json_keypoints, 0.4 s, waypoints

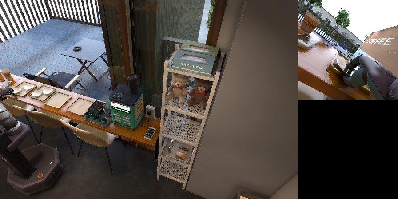R 440 476 28, 57 0 -82, 82 0 57, 11, tips 15 34 124, 24 61 125, 6 60 126, -10 40 66, -21 39 60. Base. Camera -526 -1589 1474, 68 27 -68, 37 -93 0
{"arm": {"points": [371.1, 475.9, 126.0, 427.3, 475.9, 18.9, 452.5, 475.8, 36.5], "thumb": [15.2, 34.4, 124.4], "index": [23.7, 60.6, 125.4], "middle": [6.3, 59.5, 125.6], "ring": [-10.1, 40.2, 66.3], "little": [-21.5, 39.1, 60.0]}, "base": [0.0, 0.0, 0.000]}

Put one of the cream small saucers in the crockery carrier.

{"arm": {"points": [371.0, 476.1, 125.7, 429.4, 476.1, 20.1, 450.1, 476.1, 34.6], "thumb": [15.3, 40.9, 124.4], "index": [23.7, 61.6, 125.4], "middle": [6.3, 60.5, 125.6], "ring": [-10.2, 41.0, 65.9], "little": [-21.2, 39.2, 60.0]}, "base": [-0.1, -0.1, 0.000]}
